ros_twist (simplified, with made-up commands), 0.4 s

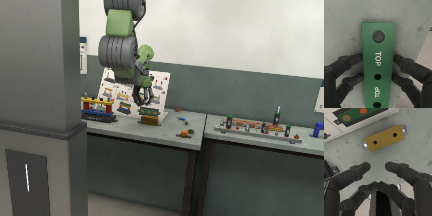R 473 -157 126, 1 0 -100, -33 -94 0, 23, tips 19 -19 147, 18 19 146, -18 5 145, -18 -6 145. L 418 369 15, 0 0 -100, -98 -20 0, 47, tips 18 31 147, 18 -32 146, -18 -32 146, -18 32 146. Base. Camera -742 -507 499, 94 19 -30, 22 -97 7

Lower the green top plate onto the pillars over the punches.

right_twist: {linear: {x: 0.000, y: 0.000, z: 0.000}, angular: {x: 0.00, y: 0.00, z: 0.00}}
right_gripper: {position: 0.022}
right_thumb: {thumb_x: 0.000, thumb_y: 0.000, thumb_z: 0.000}
right_index: {index_x: 0.000, index_y: 0.000, index_z: 0.000}
right_middle: {middle_x: 0.000, middle_y: 0.000, middle_z: 0.000}
right_ring: {ring_x: 0.000, ring_y: 0.000, ring_z: 0.000}
left_twist: {linear: {x: -0.001, y: 0.001, z: 0.011}, angular: {x: 0.00, y: 0.00, z: 0.00}}
left_gripper: {position: 0.027}
left_thumb: {thumb_x: 0.000, thumb_y: -0.042, thumb_z: -0.015}
left_index: {index_x: 0.000, index_y: 0.062, index_z: -0.020}
left_middle: {middle_x: 0.000, middle_y: 0.064, middle_z: -0.020}
left_ring: {ring_x: 0.000, ring_y: -0.064, ring_z: -0.020}
cmd_vel: {linear: {x: 0.000, y: 0.000}, angular: {z: 0.000}}
